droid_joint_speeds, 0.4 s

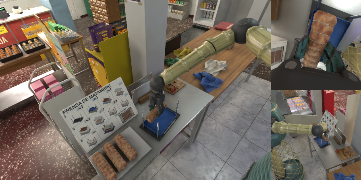R joints 97 40 59 108 87 63 -31, 685 -153 955, -1 0 -100, -99 -13 1, 54. Torso joints 828. Base. Camera 275 301 1722, 59 -43 -69, -65 -76 -8

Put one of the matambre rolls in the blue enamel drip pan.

[-0.11, -0.05, -0.06, -0.08, -0.09, -0.11, 0.02, 0.57, 0.000, 0.000, 0.000, 0.000]
